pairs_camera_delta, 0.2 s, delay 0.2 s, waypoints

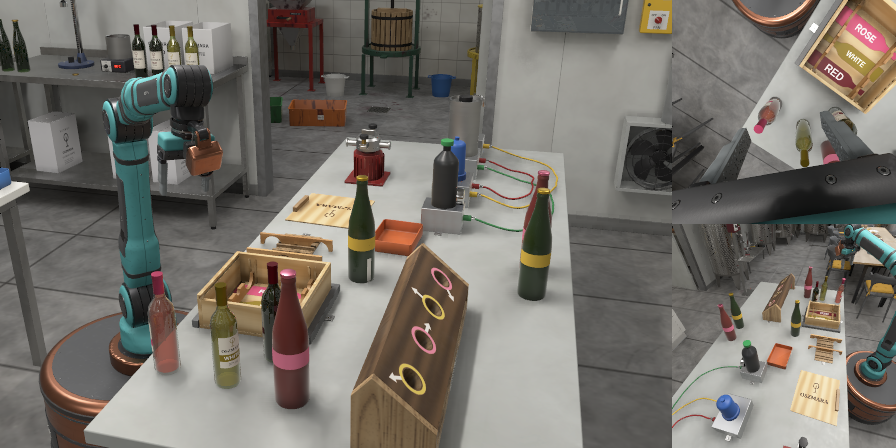R -329 -80 1538, -12 91 40, 85 -12 52, 84. Base. Camera 938, 0 -92 -40

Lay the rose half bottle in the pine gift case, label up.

position x=-82 y=+40 z=-27 rotation rx=+10.1 ry=-9.2 rz=-26.7 | base forward=+0 left=+0 turn_left=+0.0
